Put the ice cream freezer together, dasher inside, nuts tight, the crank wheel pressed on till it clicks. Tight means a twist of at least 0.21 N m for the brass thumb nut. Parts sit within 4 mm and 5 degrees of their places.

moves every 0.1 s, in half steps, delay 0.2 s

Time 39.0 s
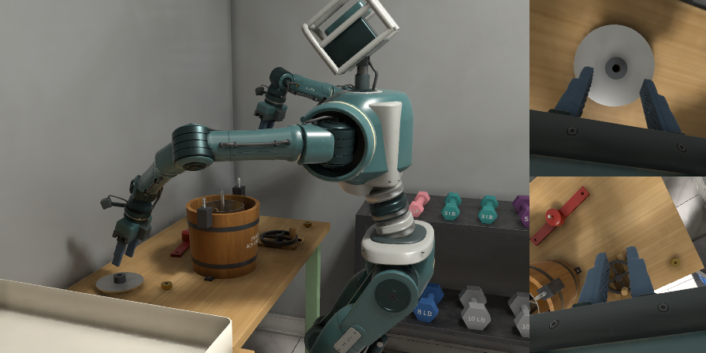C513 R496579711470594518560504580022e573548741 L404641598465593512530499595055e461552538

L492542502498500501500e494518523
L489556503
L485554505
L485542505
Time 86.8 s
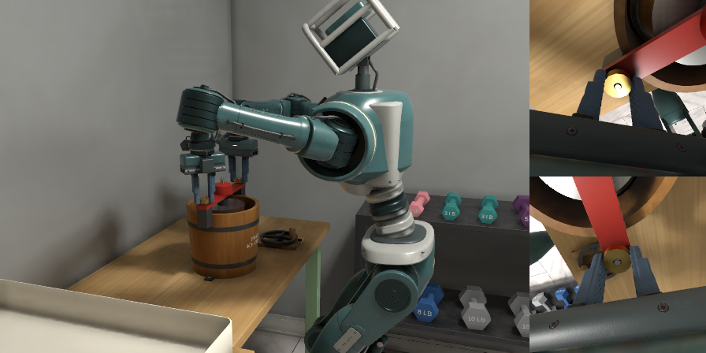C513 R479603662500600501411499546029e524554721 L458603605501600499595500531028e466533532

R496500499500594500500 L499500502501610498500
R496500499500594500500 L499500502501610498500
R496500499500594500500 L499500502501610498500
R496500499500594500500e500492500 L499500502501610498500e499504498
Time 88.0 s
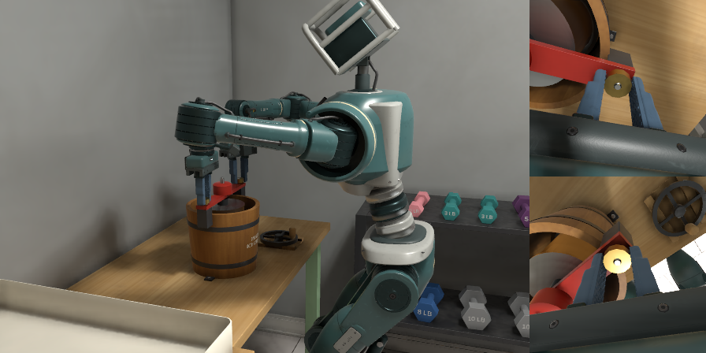C513 R479603661500600500577500564029e524553721 L458603605501600499464500407028e465539531

R497500503502538499500 L499500502500540500500
R497500503502524499500 L499500502500526500500
hold
R498500501500506500500
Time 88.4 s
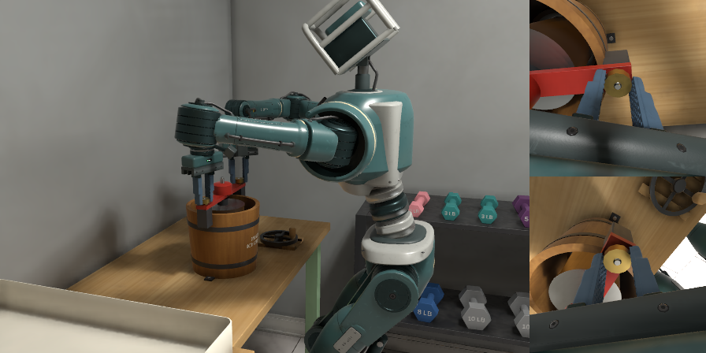C513 R479603661500600501594500534029e524552721 L458603605501600499435500424029e465540531

hold
hold
R498500501500502500513 L500500500500504500513
hold
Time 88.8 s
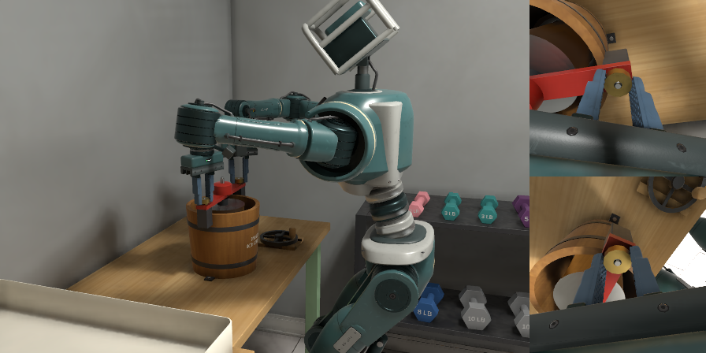C513 R479603661500600501595499531029e524552721 L458603605501600499432500426029e465540531

hold
R500500500500502500500
hold
hold
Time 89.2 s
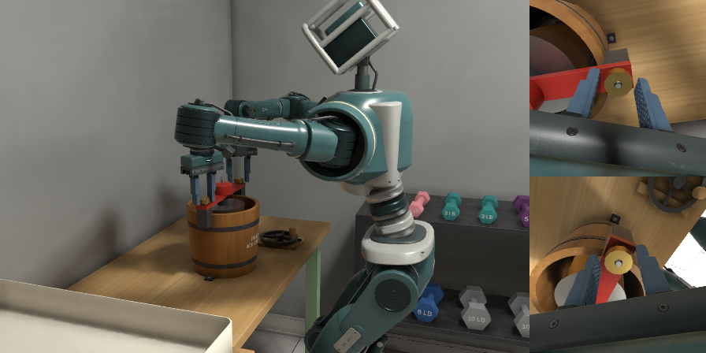C513 R478603661500600501595499530042e524552721 L458603605501600499431500427042e465540531

R500474500500498500500 L502476499500498500500
R505446503500494500500 L501450496501496502500
R527430515500484500503 L494432481504484505500
R553438532500472500500 L487430462505474511500e526468455
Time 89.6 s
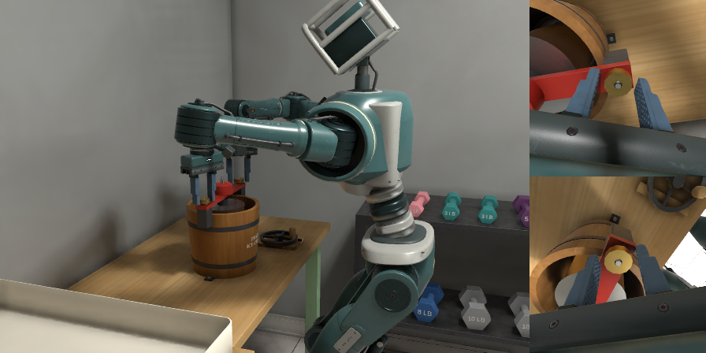C513 R478599661500600501595499530042e524550721 L458600605501600499432500427042e465538530

R576472546500464500500 L479434444506466513500
R584512552500464500500 L476444432507466515500
R581550549500464500500 L473454425507464515500
R569574542500464500500 L472460421507466515500
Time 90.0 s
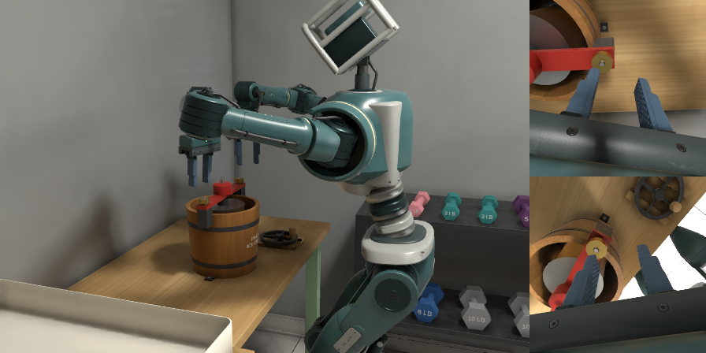C513 R488590667500600501589500546045e532547727 L456587598494600502444498417042e470534522

R556592533500464500500 L472464419506466513500
R543600527500466500500 L471470417504466513500
R531604520500466500500e543540512 L470478413504464513500
R524608516500464500500e531536505 L470486413507464515500
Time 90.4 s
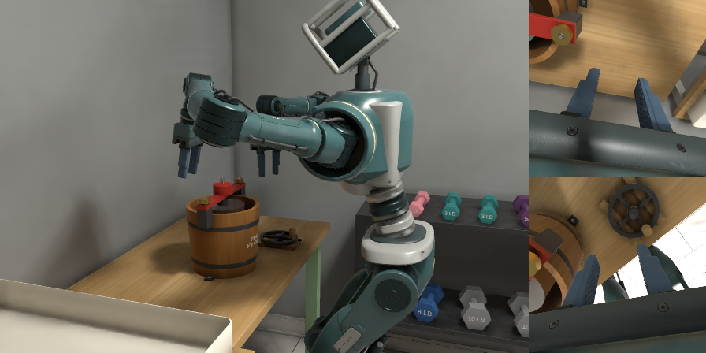C513 R502603676500600501574500567045e549555736 L450578582483598504467498406042e479535508

R516610510500464500500e520536503 L470498413507466515500
R511608507500466500500 L472510419506468513500
R506590505500472500500 L480524441503472510500
R503566503500478500500 L488530466502480508500
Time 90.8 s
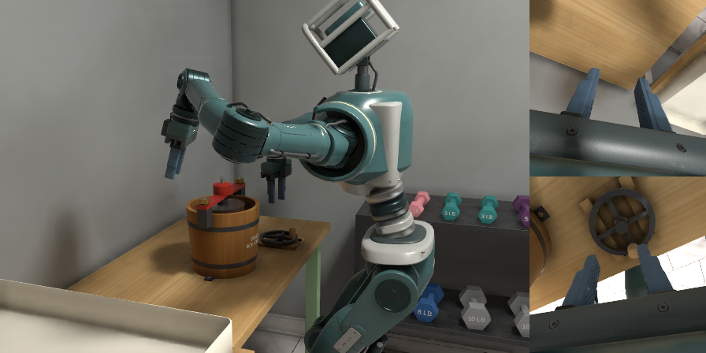C513 R508626679500600500554500584045e556563738 L443575564472596503492500400042e489541496

R501536502 L496522487502490506500
L499508496501496502500
hold
hold
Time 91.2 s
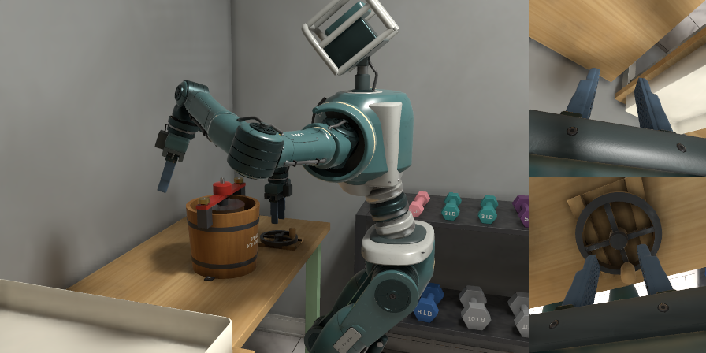C513 R509641680500600500540500592045e556569737 L441580555466594500507503400042e495546491

hold
R500518500500494500500 L500500500
R501538502500488500500
R502550501500488500500
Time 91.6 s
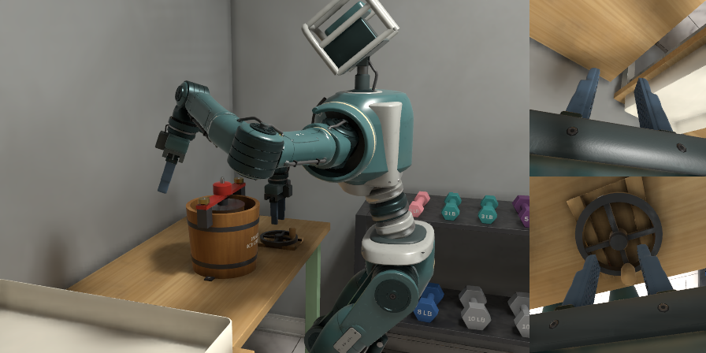C513 R509641680500600500540500592045e556569737 L441580555466594500507502400042e495546491

R501548502501492502500
R500538500
R500528500500498500500
R500514500
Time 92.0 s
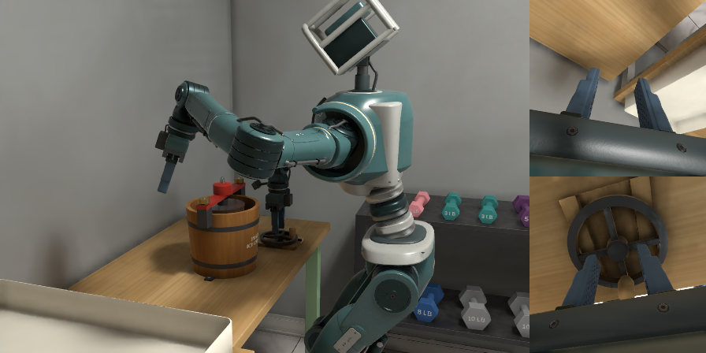C513 R509649680500600500533500594045e556572736 L441580555466594500507502400042e495546491

hold
hold
R500498500500500500460
R500500500500500500460
R500500500500500500460
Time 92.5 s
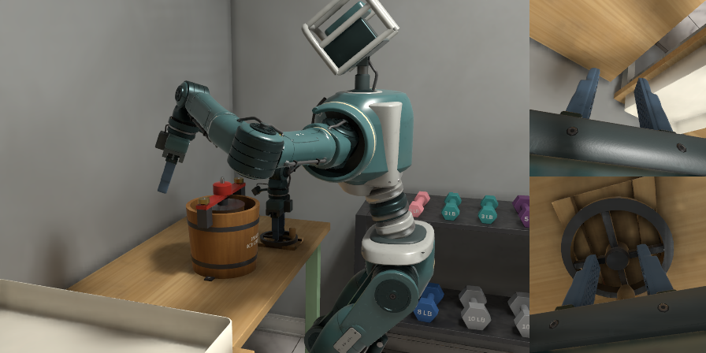C513 R509653680500600500532500595045e555574735 L441580555466594500507502400042e495546491

R500500500500500500465
hold
hold
hold
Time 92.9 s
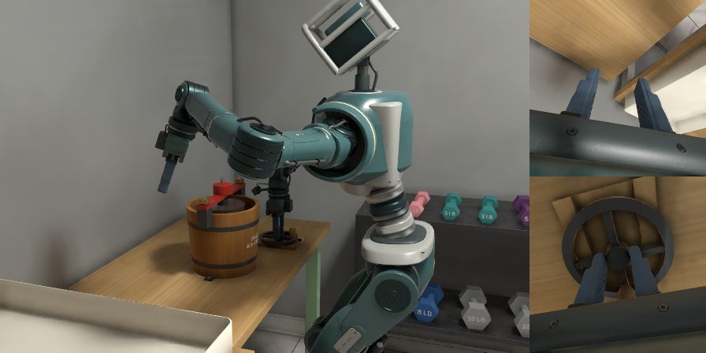C513 R509653680500600500532500595027e555574735 L441580555466594500507502400042e495546491

hold
R502474499
R504444499e507470510
R511414497e512458513
R519398492500498500500e517456514
R519390488500496500500e512454511
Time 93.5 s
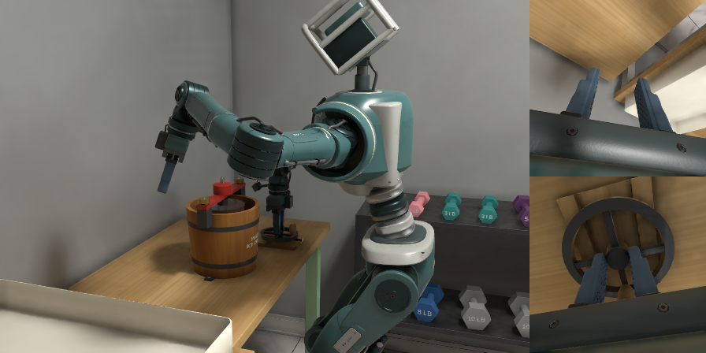C513 R510648680500600500532500595027e556572736 L441580555466594500507502400042e495546491

R514388483
R505390475499498498500
R498392467499496498500
R487396458
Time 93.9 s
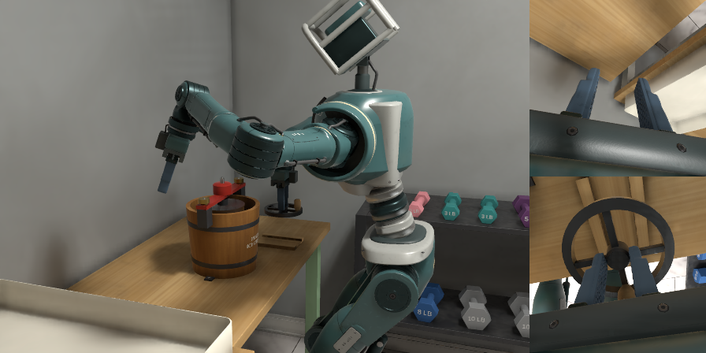C513 R513626678499600500531500595027e558562738 L441580555466594500507502400042e495545491

R479400452500498500500
R469406445500498500500
R461414441500496500500e420450461
R449422436e417450452
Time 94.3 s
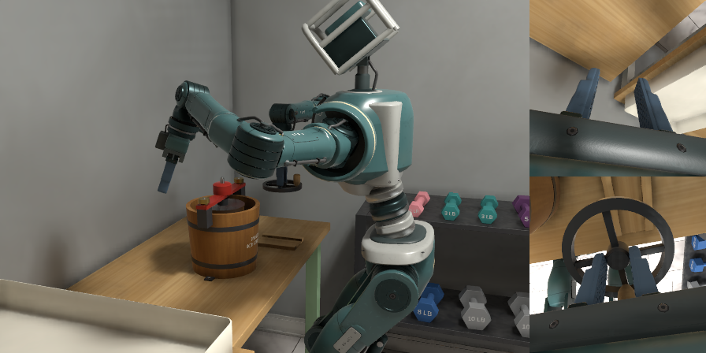C513 R511604670500600500529500596027e548554736 L441580555466594500507502400042e495545491

R442430432e418452443
R435442430500498500500
R430452427
R422464427498496501500
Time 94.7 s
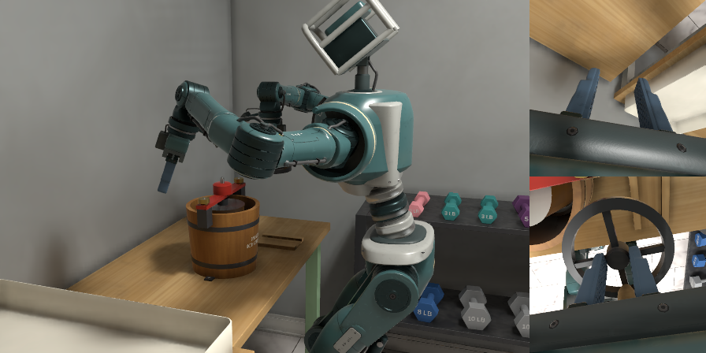C513 R501588657500600501528499596027e531544726 L441580555466594500507502400042e495545491

R417476431
R410494437
R409510446499498502500
R422522463
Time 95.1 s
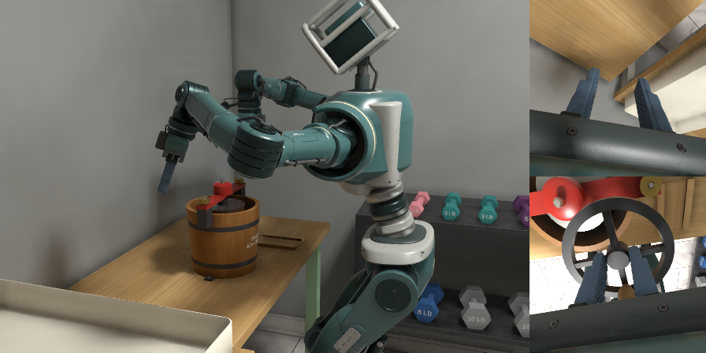C513 R485580642500600500526500597027e516539710 L441580555466594500507502400042e495545491

R442526480
R469518495
hold
R499500502
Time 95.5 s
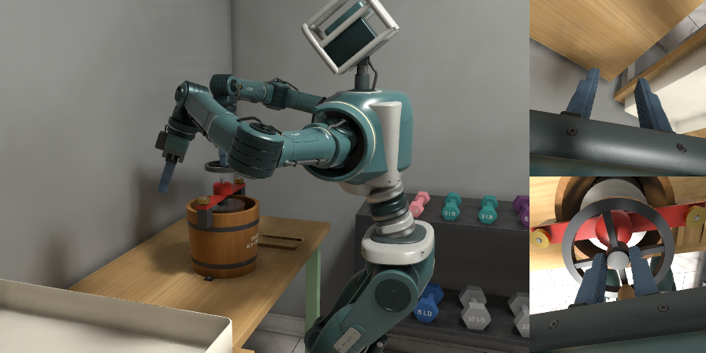C513 R469584633500600500525500597027e508540697 L441580555466594500507502400042e495545491

hold
hold
R496506501499500498500
R495514504
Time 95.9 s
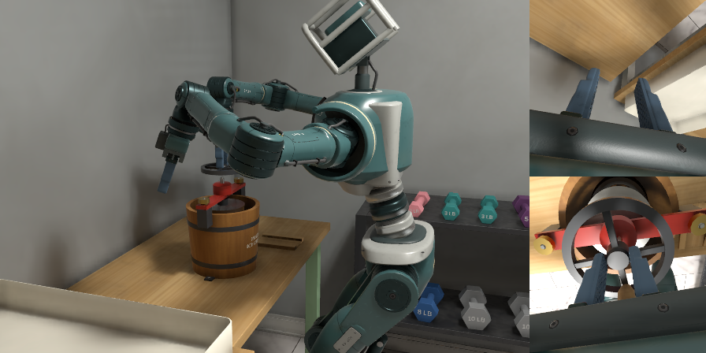C513 R468584633499600500525500597027e508540697 L441580555466594500507502400042e495545491

R497516503
R499514502
R500510500
R500512500
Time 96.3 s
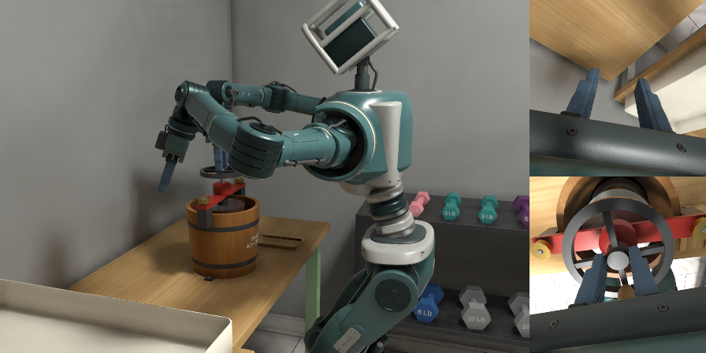C513 R468587634500600500525500597027e507542698 L441580555466594500507502400042e495545491

R502514499
R500518500
R500512500
hold
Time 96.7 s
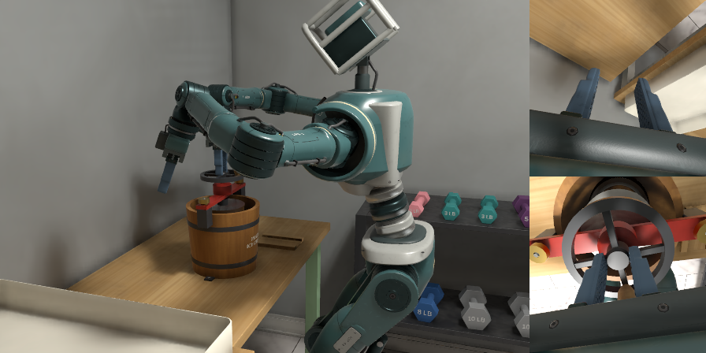C513 R468590633500600500525500597027e507543698 L441580555466594500507502400042e495545491

L500500500
hold
R500500500
R500506500
R500516500
R500522500
R500530500499500498500
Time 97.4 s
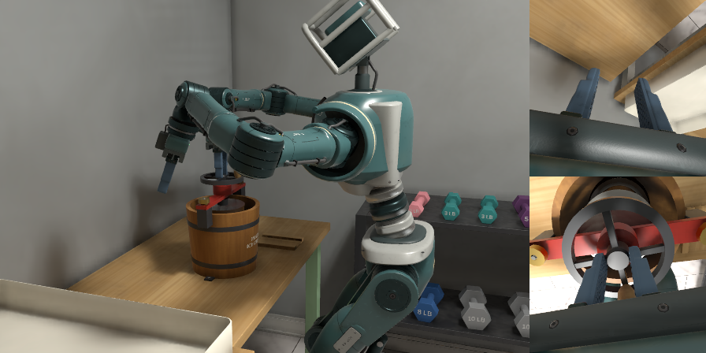C513 R468592633500600500525500597027e507544698 L441580555466594500507502400042e495545491

R500540500
R499546502
R499546502
hold
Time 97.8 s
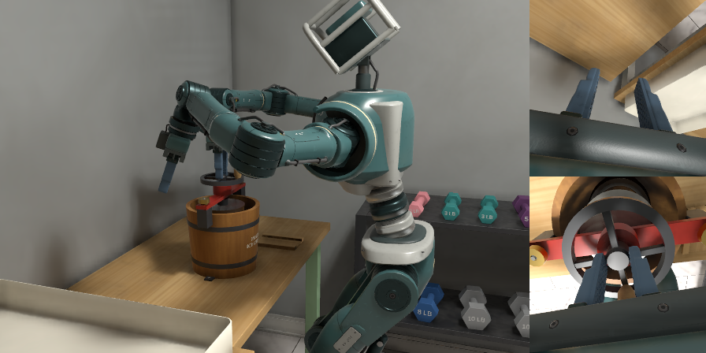C513 R468592633500600500525500597027e507545698 L441580555466594500507502400042e495545491

hold
R499532502
R499520502
R499510502
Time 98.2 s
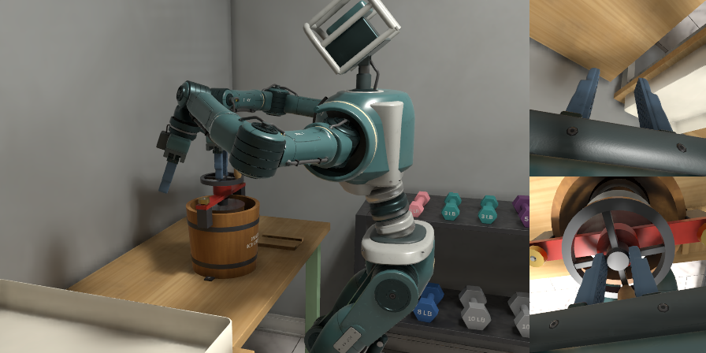C513 R468592633500600500525500597027e507545698 L441580555466594500507502400042e495545491

R499502502
R499496502
R498494501
R498492501
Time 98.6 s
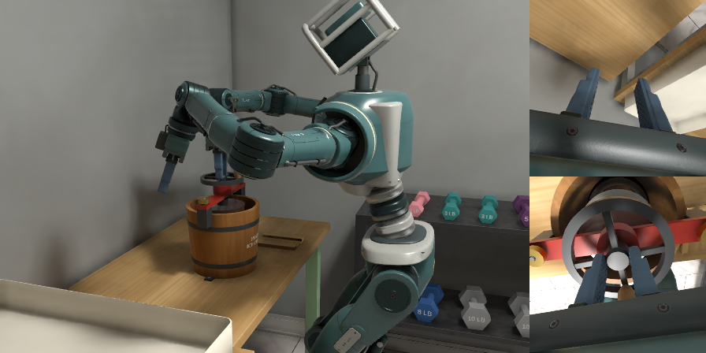C513 R468592633501600500525500597027e507545698 L441580555466594500507502400042e495546491

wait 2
R499494502499500502515
hold
R501496502500500500500
hold
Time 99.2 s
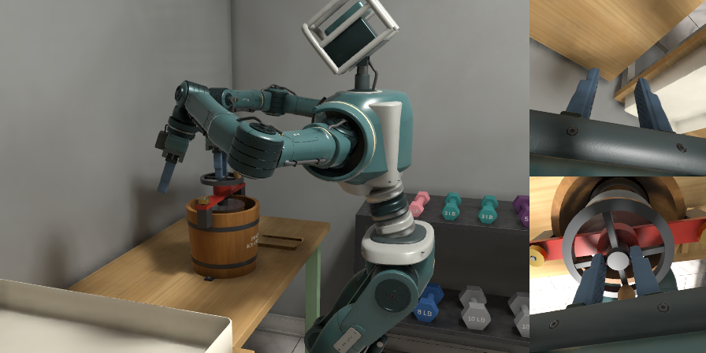C513 R468591633500600500525500597034e507544698 L440580555466594500507502400042e495545491

hold
hold
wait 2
R499478498
R501454502
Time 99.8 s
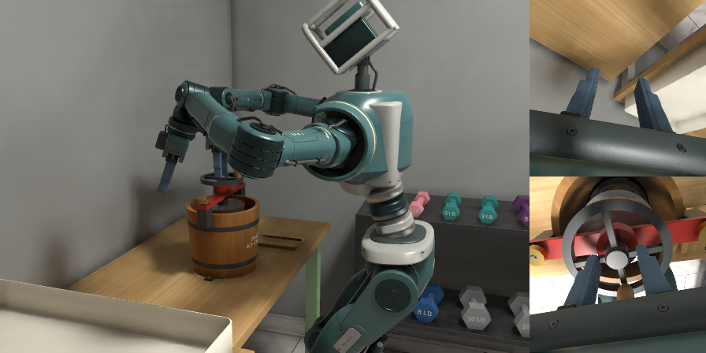C513 R468591634501600500525500597042e507544698 L441580555466594500507502400042e495545491

R505440511499502504500
R511444528500506506500
R521462556502510512500
R530480581501512518500
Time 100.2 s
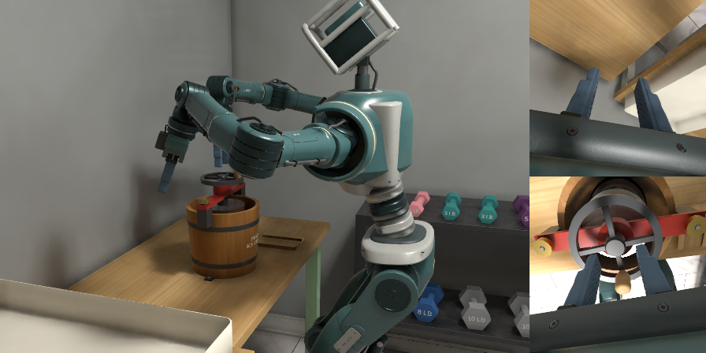C513 R468582635499600500526500597042e508540698 L441580555466594500507502400042e495545491

R534496594502516520500
R534500594502516520500
R534504594501516518500
R534504594501516518500
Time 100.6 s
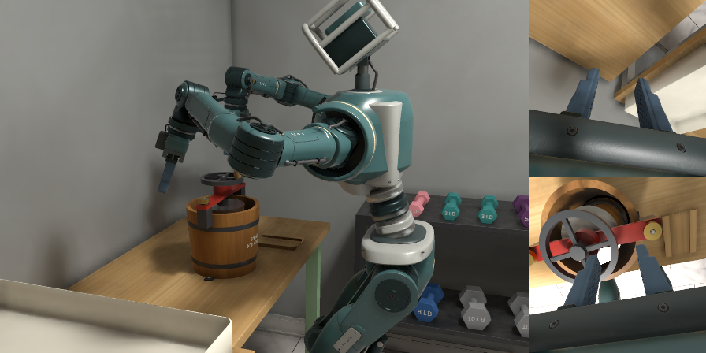C513 R474578652486599502535504594042e518538713 L441580555466594500507502400042e495545491

R534506592501516518500
R533506588501514518500
R526506572502512514500
R517504551501508510500
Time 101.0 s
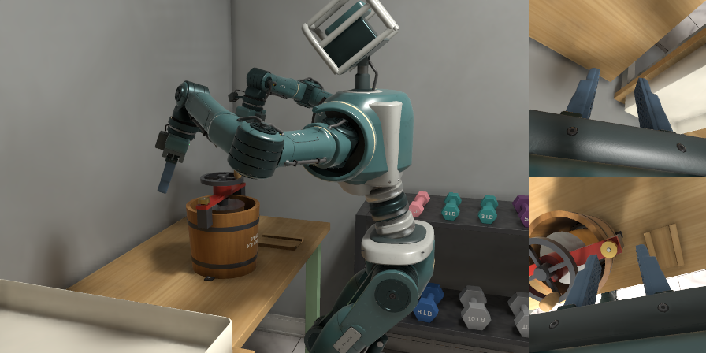C513 R481579671472596504544509589042e536541728 L441580555466594500507502400042e495545491

R507502525502504506500
R502502508501502502500
hold
hold
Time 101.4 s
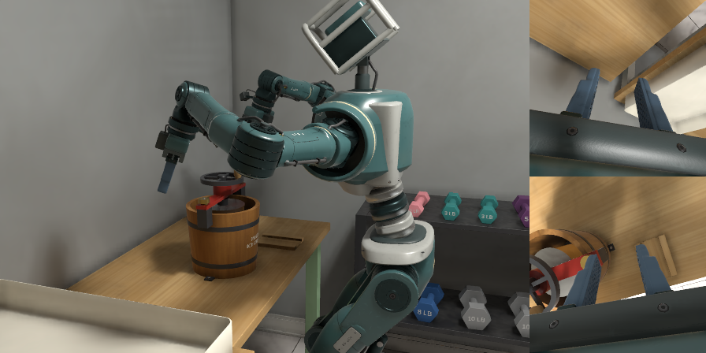C513 R484580680466594506548511587042e549544735 L441580555466594500507502400042e495545491

R500500500
hold
hold
hold
